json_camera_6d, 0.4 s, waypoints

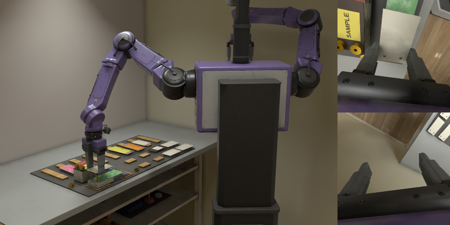R 339 -252 1930, 1 97 24, -100 1 0, 94. L -291 219 1610, 1 97 24, 79 14 -60, 55. Base. Camera 678, -1 -97 -24
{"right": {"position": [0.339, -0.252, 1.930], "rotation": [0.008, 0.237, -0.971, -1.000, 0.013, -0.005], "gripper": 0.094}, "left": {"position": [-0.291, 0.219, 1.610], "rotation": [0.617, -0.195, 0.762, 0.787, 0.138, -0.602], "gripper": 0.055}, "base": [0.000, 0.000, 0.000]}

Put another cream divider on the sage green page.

{"right": {"position": [0.340, -0.252, 1.930], "rotation": [0.007, 0.237, -0.971, -1.000, 0.013, -0.004], "gripper": 0.094}, "left": {"position": [-0.292, 0.224, 1.612], "rotation": [0.618, -0.195, 0.761, 0.786, 0.139, -0.603], "gripper": 0.048}, "base": [0.000, 0.000, -0.001]}
